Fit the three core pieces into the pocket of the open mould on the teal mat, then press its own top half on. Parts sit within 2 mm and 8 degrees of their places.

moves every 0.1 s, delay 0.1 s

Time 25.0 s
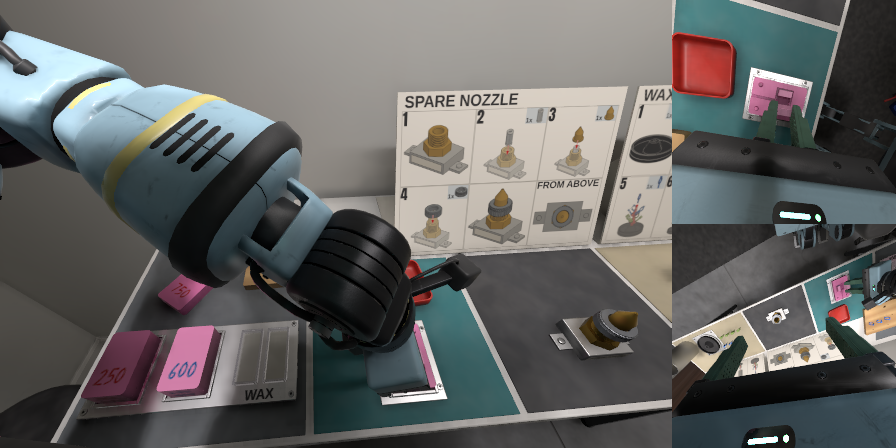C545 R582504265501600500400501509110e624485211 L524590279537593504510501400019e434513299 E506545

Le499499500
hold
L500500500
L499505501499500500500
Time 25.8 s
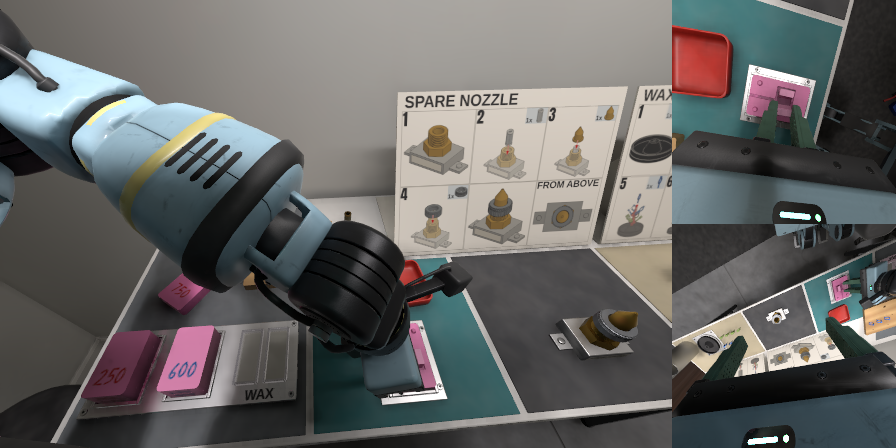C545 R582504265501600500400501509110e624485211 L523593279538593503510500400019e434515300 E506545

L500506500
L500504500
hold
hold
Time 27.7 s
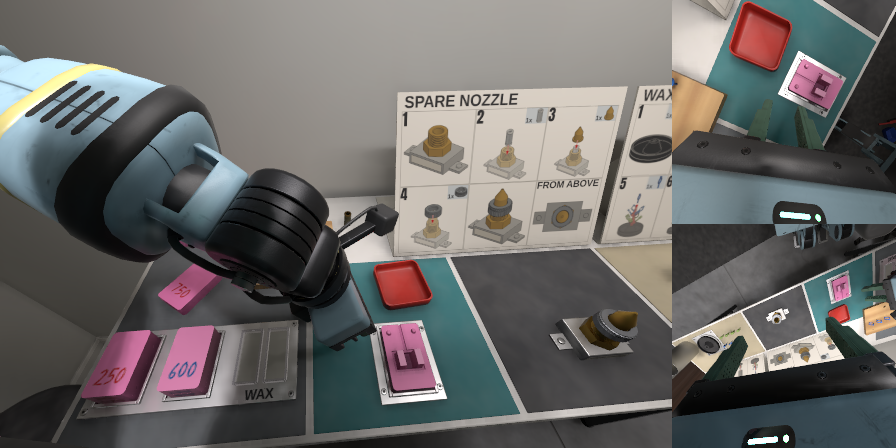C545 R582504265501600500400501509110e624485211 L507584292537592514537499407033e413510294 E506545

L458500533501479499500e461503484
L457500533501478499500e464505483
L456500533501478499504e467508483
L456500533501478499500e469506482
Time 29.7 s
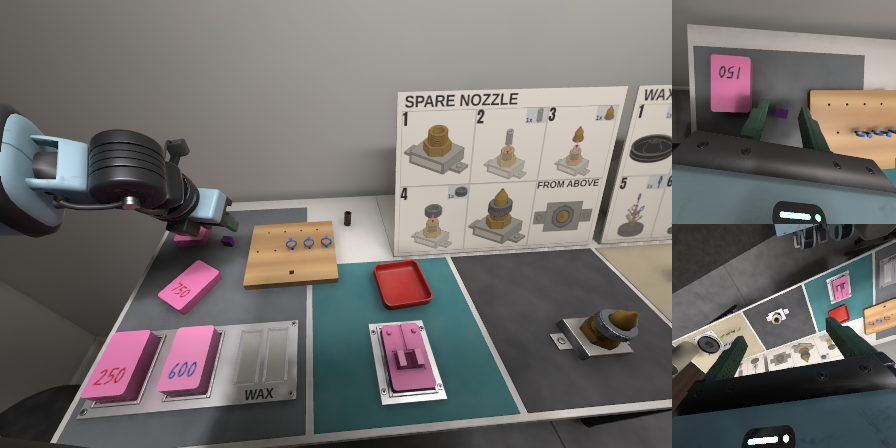C545 R582504265501600500400501509110e624485211 L444589338506588546599499489043e375523274 E506545

L501511498
L500513498500500500495
L500513499
L500510500
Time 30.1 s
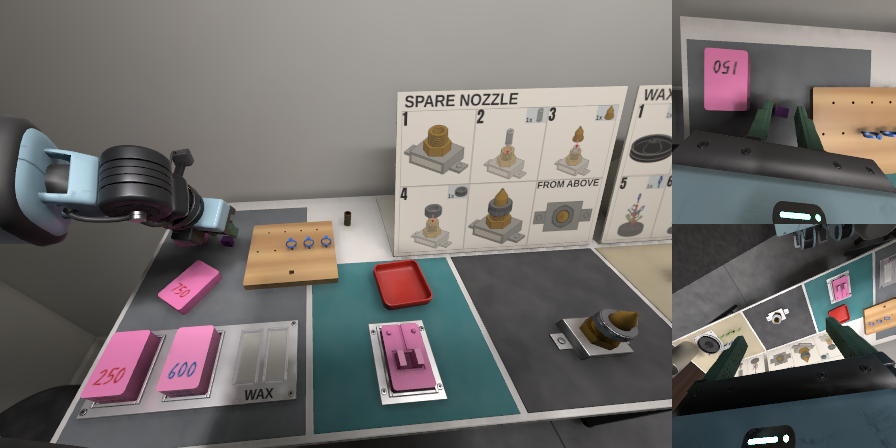C545 R582504265501600500400501509110e624485211 L444594337505588547599500489032e376524275 E506545

L501506500
hold
hold
L500500500500500500484
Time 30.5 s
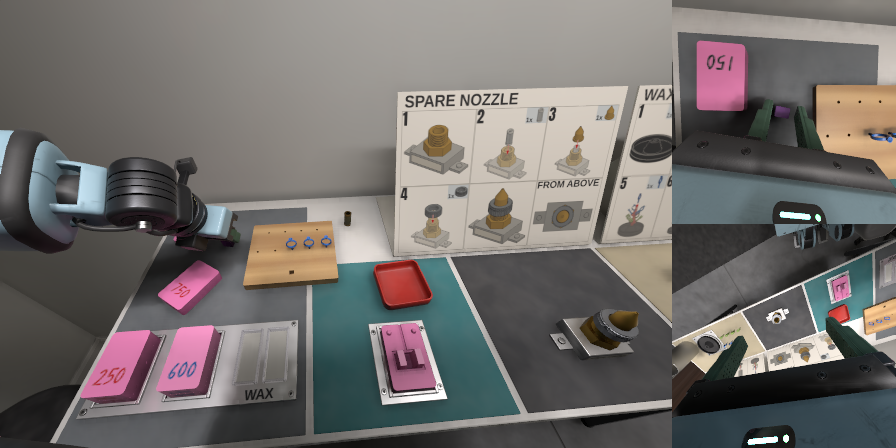C545 R582504265501600500400501509110e624485211 L444597337505588547599500489032e376526275 E506545

hold
hold
hold
hold
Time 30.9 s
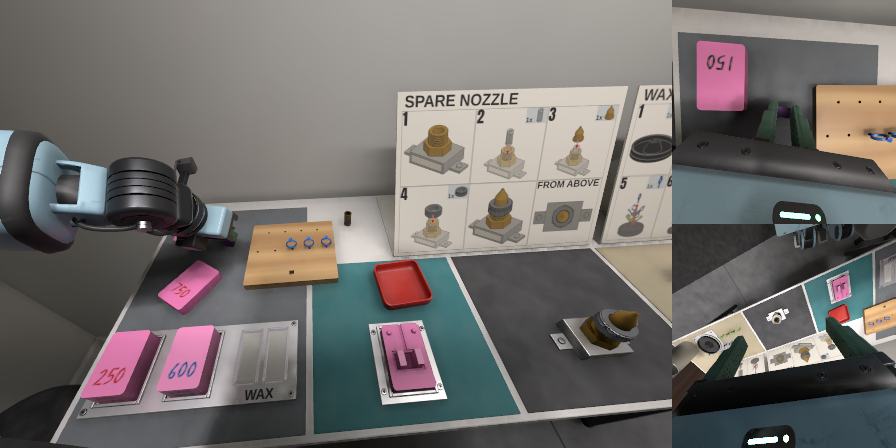C545 R582504265501600500400501509110e624485211 L444597337505588547599500489019e376526275 E506545

hold
L499492500
L500483500
L503472498500501500500e500485495
L508466494500503500500
L520470486500509500500
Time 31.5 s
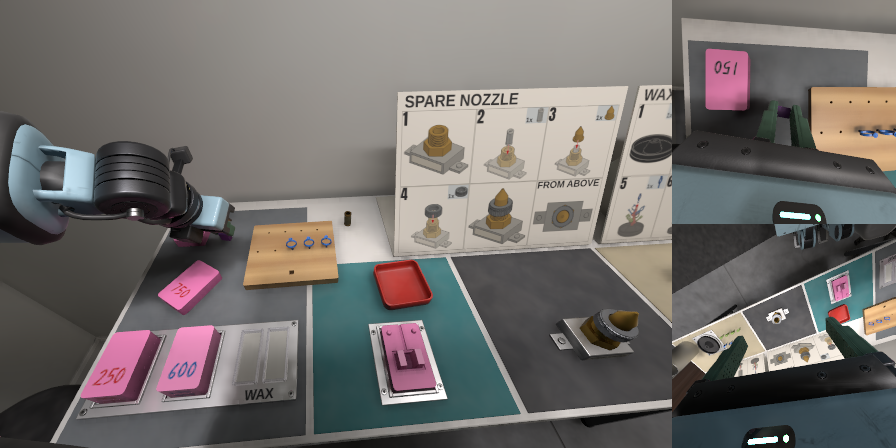C545 R582504265501600500400501509110e624485211 L444590336506588547599500489019e376523274 E506545

L533481478500516500500
L541491473500520501500
L545497470500521501500e516490512
L546500469500521500500e519490514
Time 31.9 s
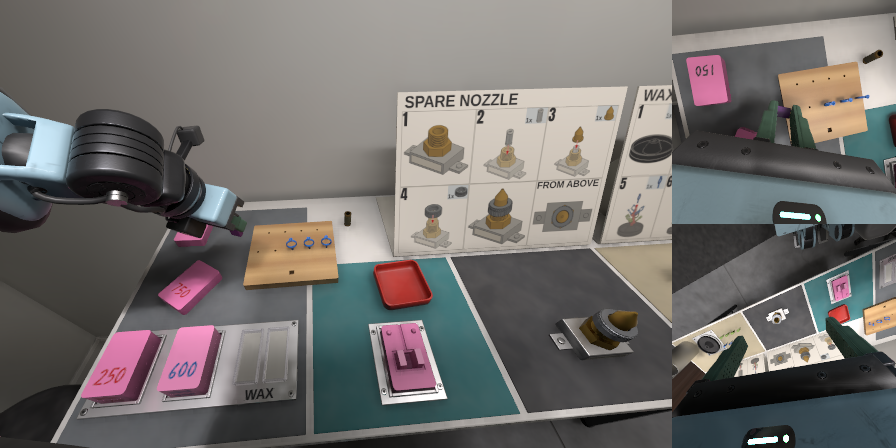C545 R582504265501600500400501509110e624485211 L457580328515588545595500468019e378518275 E506545

L545501469500521500500e520492515
L545501469499521500500e523494517
L545501468499522500500e526493517
L545500468500522500500e529493517
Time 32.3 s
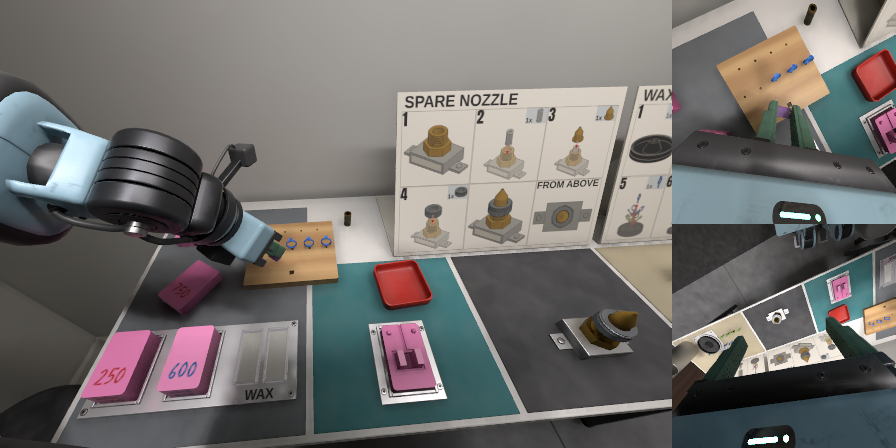C545 R582504265501600500400501509110e624485211 L477581315528588538580501440019e388514282 E506545

L545500468500521499500e531495517
L545500468500521499500e534495516
L544500468500522500500e537494515
L544500468500522500500e539495514
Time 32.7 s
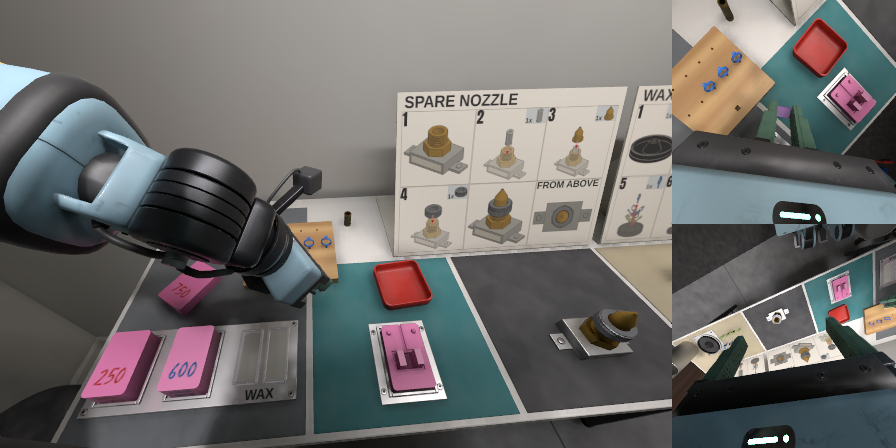C545 R582504265501600500400501509110e624485211 L497581301539588527557501418019e401511290 E506545

L544500468499521500500
L543500468500521500500
L541501469500520500500
L532505476500516500500
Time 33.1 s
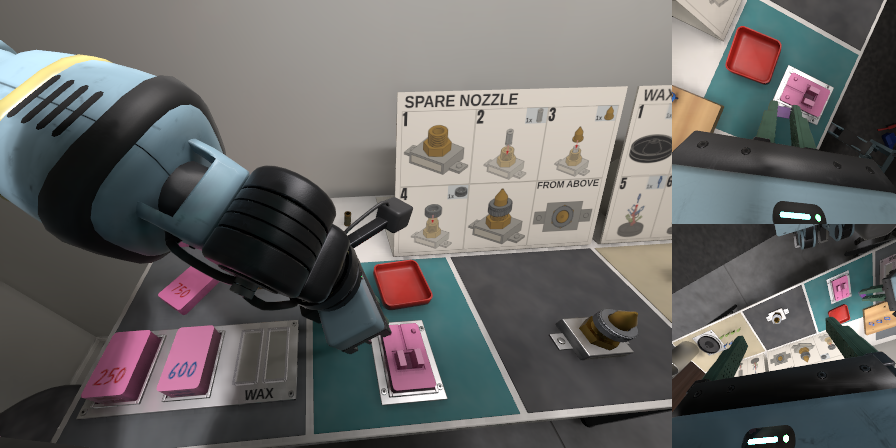C545 R582504265501600500400501509110e624485211 L516581287545588513527501404019e419510296 E506545

L522510484500511499500e524506505
L511513492499506499500
L504513498
L501509500
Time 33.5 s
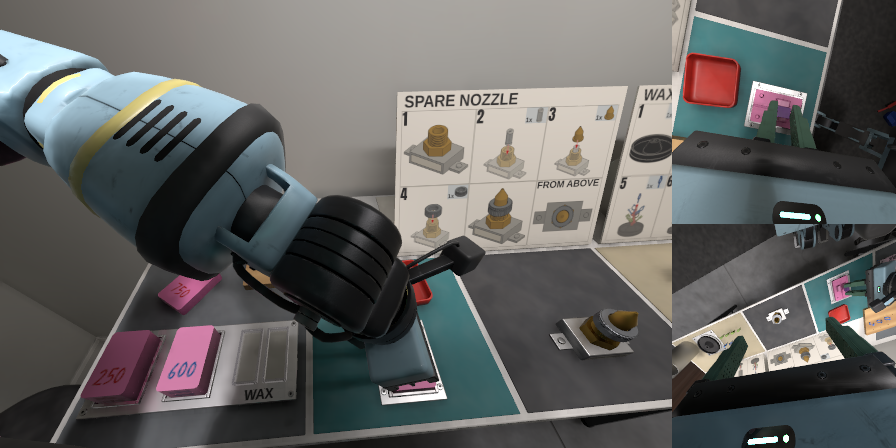C545 R582504265501600500400501509110e624485211 L527584280547588505510500400019e430512299 E506545

L500503500
hold
hold
L499503500
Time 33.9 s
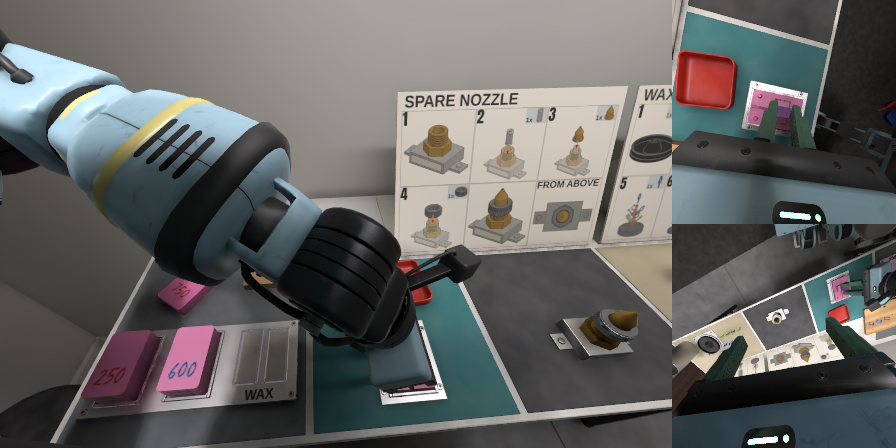C545 R582504265501600500400501509110e624485211 L527586280547588504509500400019e431514299 E506545

L498506500
L499508500
L500509500
L500509500
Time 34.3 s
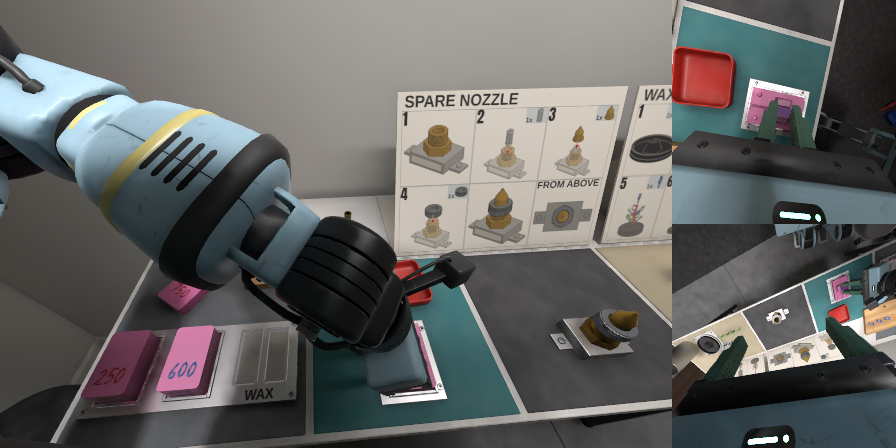C545 R582504265501600500400501509110e624485211 L527589279547588504509500400019e431515300 E506545

L500508500
L500508500
L500507500
L499505500
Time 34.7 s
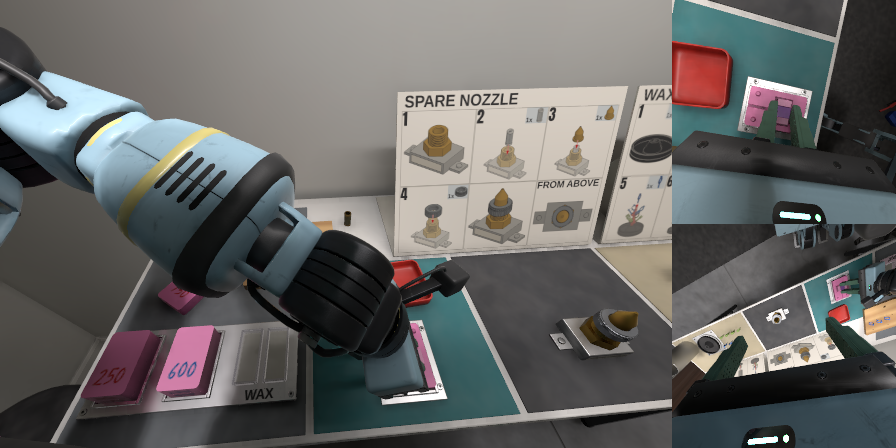C545 R582504265501600500400501509110e624485211 L527593279547588504509500400019e432518301 E506545

hold
L500502500500500501500
L500502500e503496499
hold
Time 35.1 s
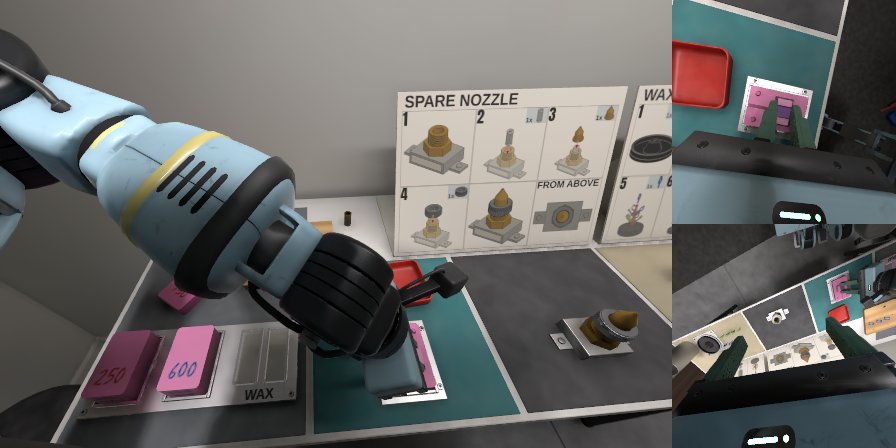C545 R582504265501600500400501509110e624485211 L527593279547588505509500400019e432519301 E506545

hold
L500502500500500500512
hold
hold
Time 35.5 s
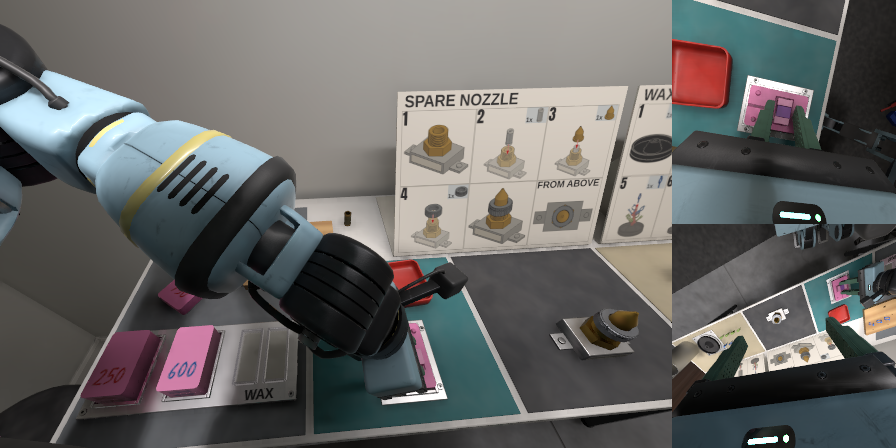C545 R582504265501600500400501509110e624485211 L527593279547588505509500400031e432518301 E506545

hold
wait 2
L500492500
L498483501500501501503
L487478507500505502500
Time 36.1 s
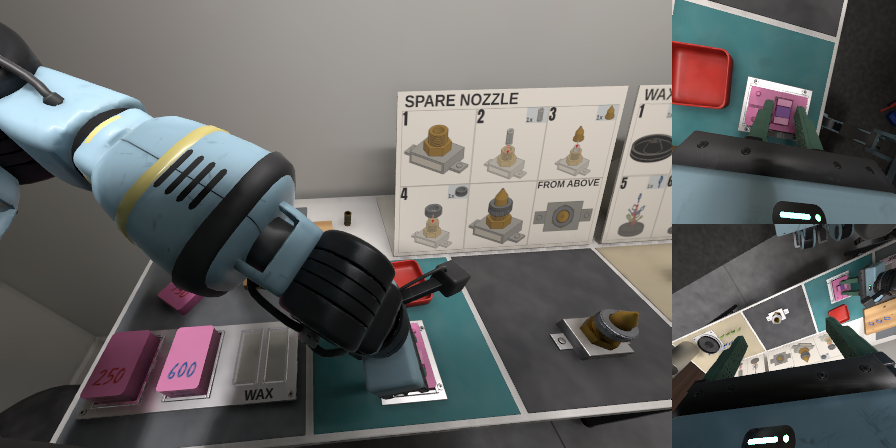C545 R582504265501600500400501509110e624485211 L527591279547588504509500400031e432517300 E506545

L475479515500510504507
L464487522500516505500
L457496527501520506505
L453501529501521507500
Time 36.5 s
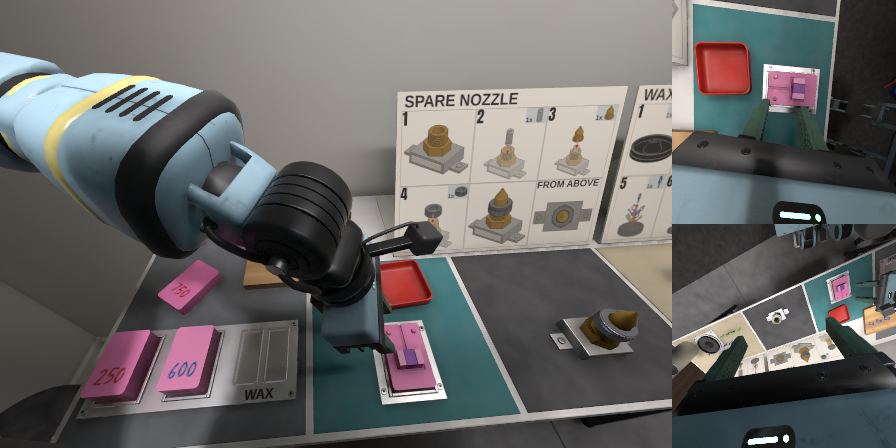C545 R582504265501600501400501509110e624485211 L515584287542591497491500400045e419515298 E506545

L453501529501521507506e465513492
L453501529502521507500e470510491
L453501529503521507506e472507490
L453502530503521506500
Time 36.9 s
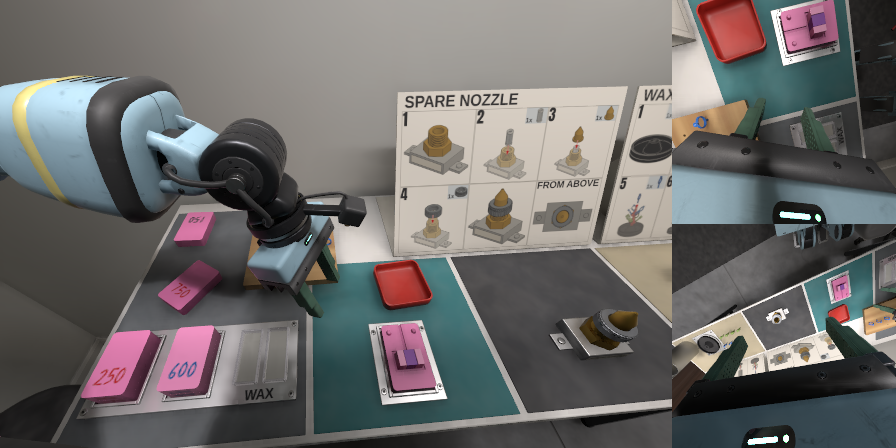C545 R582504265501600501400501509110e624485211 L494584299530594487461500408056e403521294 E506545

L452502531504521506505
L452501531504520506500
L453500531505520506506e485501491
L453501532505521506500
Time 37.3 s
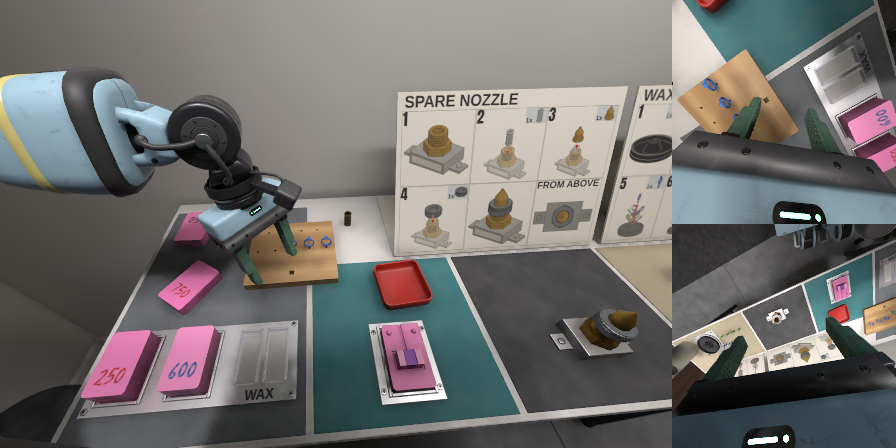C545 R582504265501600501400501509110e624485211 L473584312519597484435501424067e393525289 E506545

L453501532506521506506
L453501532506521505500
L453500532506521504505
L454500532506521504500e490500492
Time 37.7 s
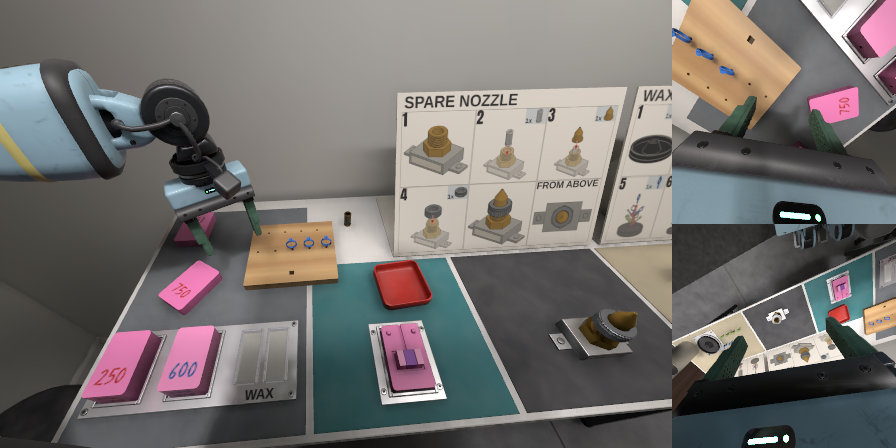C545 R582504265501600500400501509110e624486211 L452585325508599488414501449079e387526286 E506545

L454500532506521504506
L455500533506520503500
L456502531506520502503
L463508526506517502500
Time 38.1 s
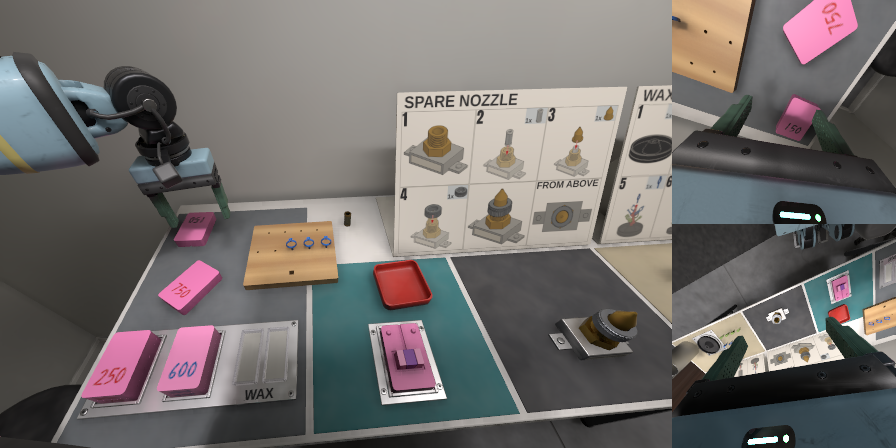C545 R582504265501600501400501509110e624485211 L432585339502600495403501477088e382527282 E506545

L473514520505512501500
L485518511503507501500
L495517504
L499510501
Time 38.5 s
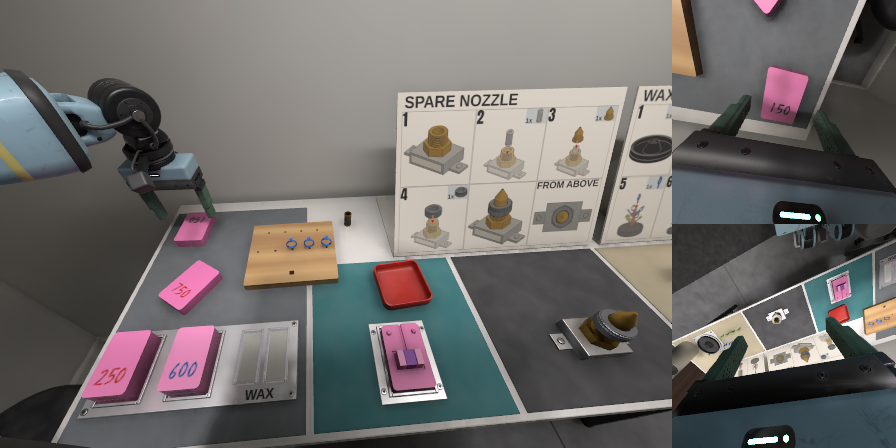C545 R582504265501600501400501509110e624485211 L422591346500600501400500493088e380531281 E506545

L500503500500500500500
hold
hold
L502505500
L503510500500500500490
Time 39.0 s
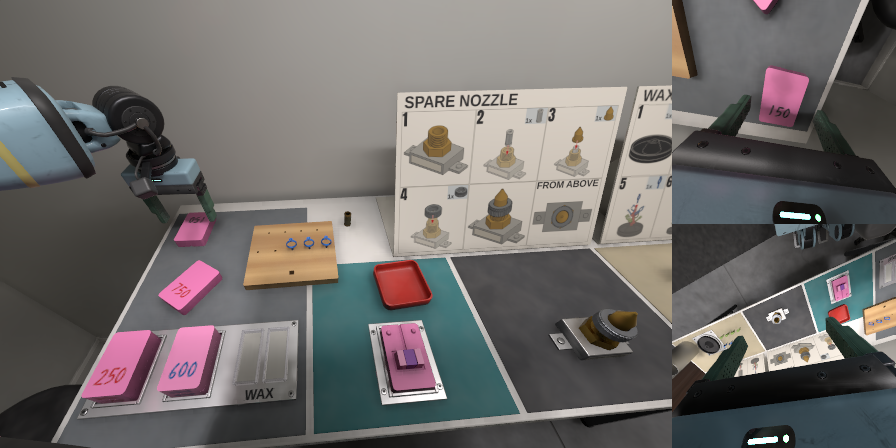C545 R582504265501600500400501509110e624485211 L422593346500600501400500493088e380532281 E506545

L503514499
L502514499500500500483
L501513500e502500503
L500511500e502500502
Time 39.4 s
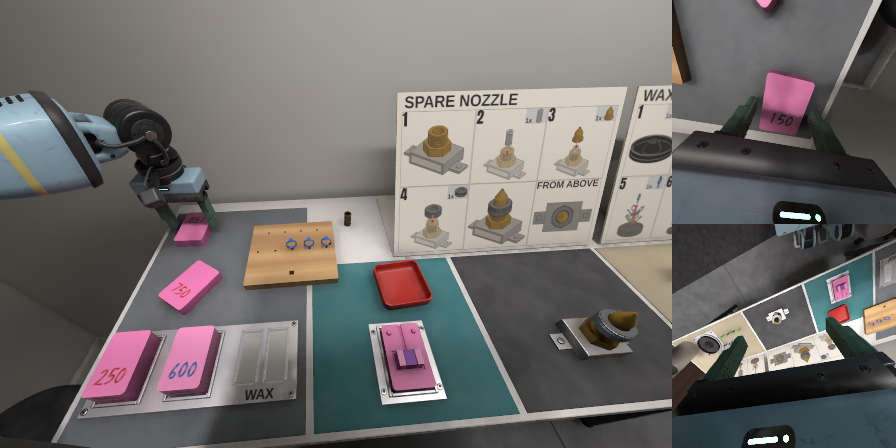C545 R582504265501600500400501509110e624485211 L423598346500600500400500493070e380534281 E506545

hold
hold
L500500500
L500500500500501500480
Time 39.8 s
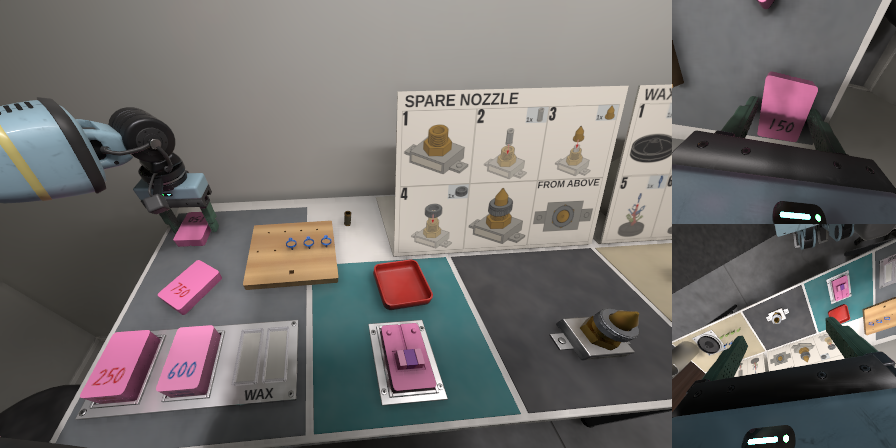C545 R582503265501600500400501509110e624485211 L423600346500600500400500493070e381534282 E506545

hold
hold
hold
hold
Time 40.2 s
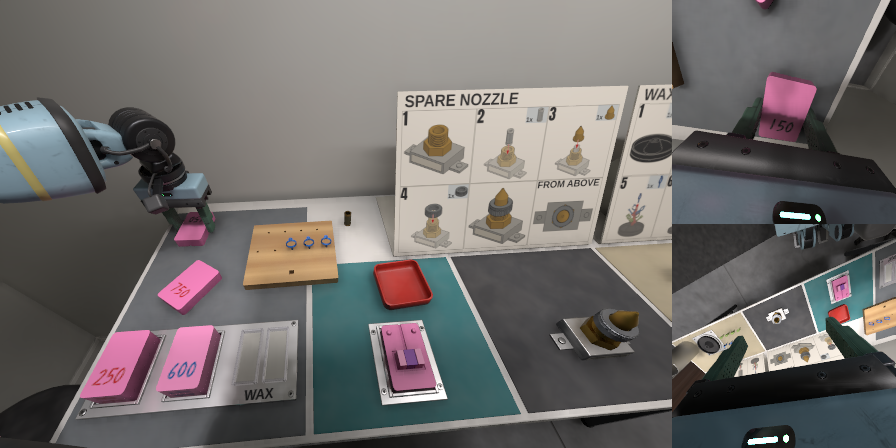C545 R582503265501600500400501509110e624485211 L423600346500600500400500494055e381534282 E506545

hold
L500493500500500500495
L500483500500499500500
L502471498500498500500
L507464495500494500500
L518468488500484500500
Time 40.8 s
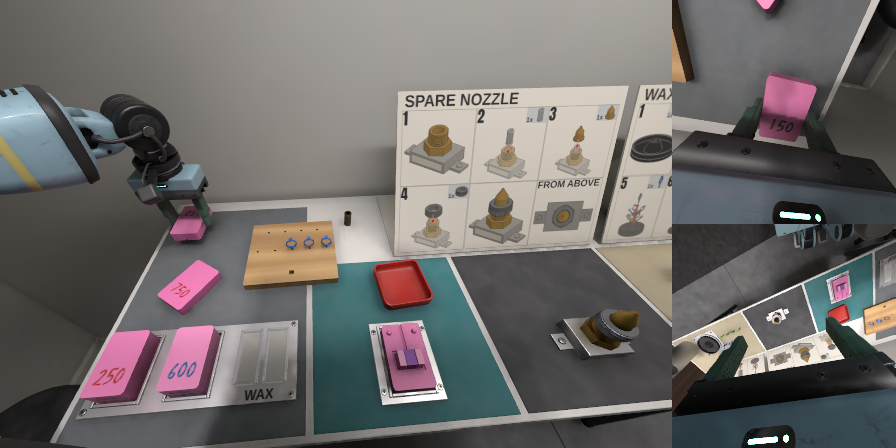C545 R582503265501600500400501509110e624485211 L424593345500600500400500493054e380531281 E506545

L530477480500474500500
L538489474500467500500e506489503
L542496471500463499500e509488505
L543500470500462499500
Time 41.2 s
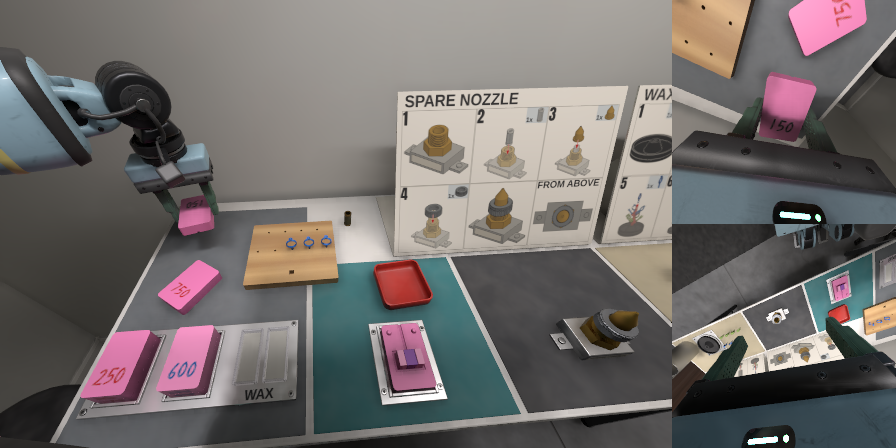C545 R582504265501600500400501509110e624485211 L435584338499600501409500459054e382527281 E506545

L543501470499461499500
L543500470500461498500
L543499470500461499500e520489511
L543499470500461499500e524486512
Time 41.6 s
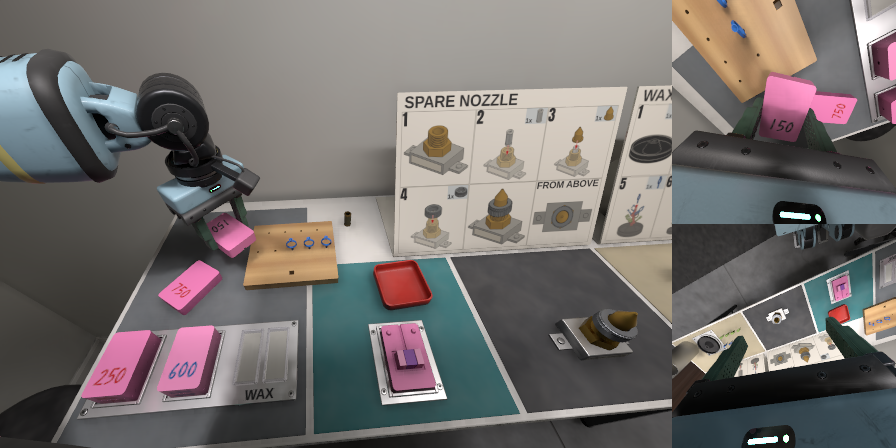C545 R582504265501600500400501509110e624485211 L454584325500600501446500416054e388523285 E506545

L544500470500461499500e528486513
L543500470500461499500e530488513
L543500470499461499500e533487512
L543500470499461499500e536486511
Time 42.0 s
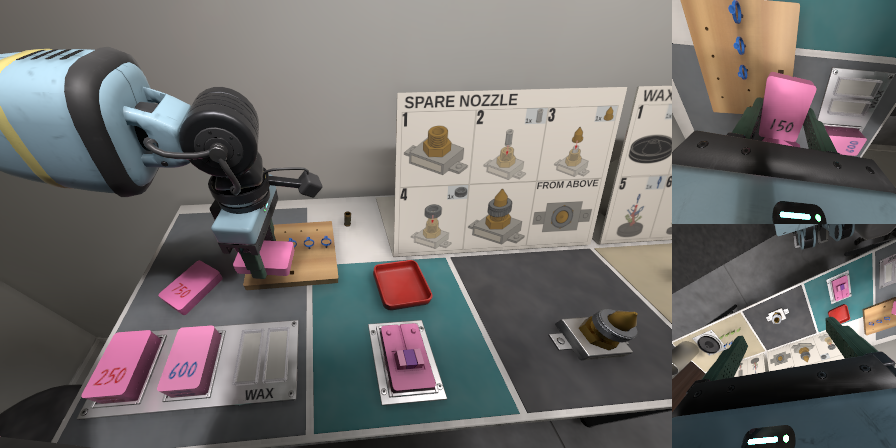C545 R582504265501600500400501509110e624485211 L473584312499600501502501400054e400517291 E506545

L543499470500461499500e538485509
L543499470500461499500e542485507
L543500470500461499500e545484504
L543500470500461499500e547484501
